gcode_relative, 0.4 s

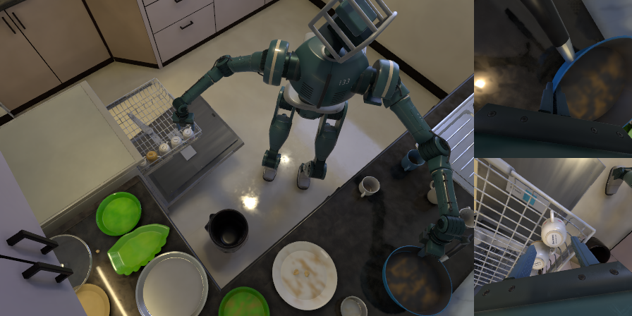R 169 -641 675, 4 1 -100, -16 99 1, 68. L 613 495 941, 27 5 -96, 95 -16 26, 3. Base. Camera 963 -141 2158, -42 -11 -90, -25 97 0

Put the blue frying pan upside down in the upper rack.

T1 G91 G1 X48.6 Y37.0 Z49.1 A0.1 B-5.5 C13.0 S59.6
T2 G91 G1 X-10.9 Y-35.5 Z61.9 A-7.8 B2.3 C3.5 S0.1
